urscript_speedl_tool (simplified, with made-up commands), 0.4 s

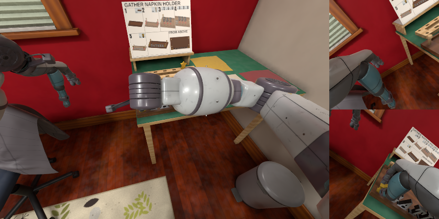R -109 392 375, -3 98 18, -29 -18 94, 10, tips 21 42 153, 30 73 154, 6 72 154. L -397 324 394, 0 100 0, 23 0 -97, 119, tips 22 14 152, 30 -130 154, 6 -130 154. Base. Camera 459, 0 75 67, 100 0 0

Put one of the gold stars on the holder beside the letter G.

right: speedl(in_tool([0.000, 0.000, 0.000, 0.00, 0.00, 0.00]), a=5)
right: rq_move(216)
right: set_thumb([0.000, -0.037, 0.006])
right: set_index([0.001, 0.019, 0.003])
right: set_middle([0.002, 0.015, 0.002])
left: speedl(in_tool([0.000, 0.000, 0.000, 0.00, 0.00, 0.00]), a=5)
left: rq_move(0)
left: set_thumb([0.000, 0.000, 0.000])
left: set_index([0.000, 0.000, 0.000])
left: set_middle([0.000, 0.000, 0.000])
set_base([0.000, 0.000, 0.000])
